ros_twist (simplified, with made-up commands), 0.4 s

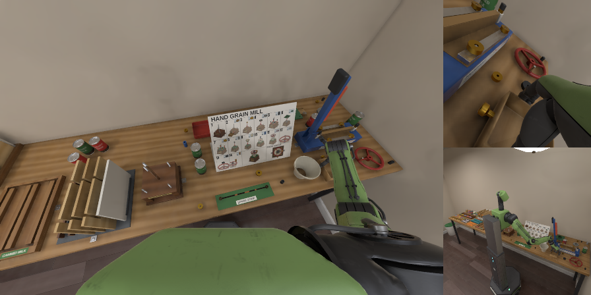R 452 -566 34, -6 -1 -100, 18 -98 0, 94, tips 15 -10 124, 23 101 126, 6 97 125, -10 40 61. Base. Head 0 58. Camera 119 0 734, 53 0 -85, 0 -100 0

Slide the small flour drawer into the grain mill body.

twist: {linear: {x: 0.001, y: 0.000, z: 0.042}, angular: {x: 0.00, y: 0.00, z: -0.18}}
gripper: {position: 0.077}
thumb: {thumb_x: 0.000, thumb_y: 0.000, thumb_z: 0.000}
index: {index_x: 0.000, index_y: 0.000, index_z: 0.000}
middle: {middle_x: 0.000, middle_y: 0.000, middle_z: 0.000}
ring: {ring_x: 0.000, ring_y: 0.003, ring_z: -0.008}
cmd_vel: {linear: {x: 0.000, y: 0.000}, angular: {z: 0.000}}
head: {pan: 0.00, tilt: 0.00}
